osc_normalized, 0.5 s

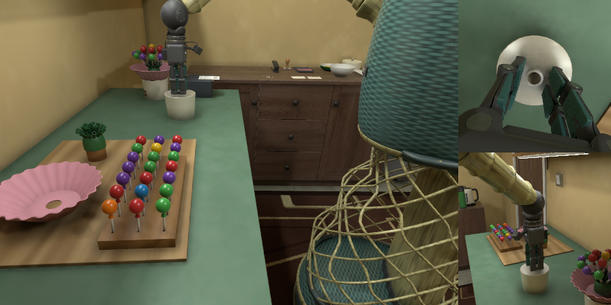R 791 -14 107, 0 -1 -100, -26 97 -1, 36. Camera 372 925 380, 21 -86 -46, -97 -25 2

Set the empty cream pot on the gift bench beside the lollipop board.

[0.002, 0.000, -0.012, -0.001, 0.005, 0.001, 0.96]
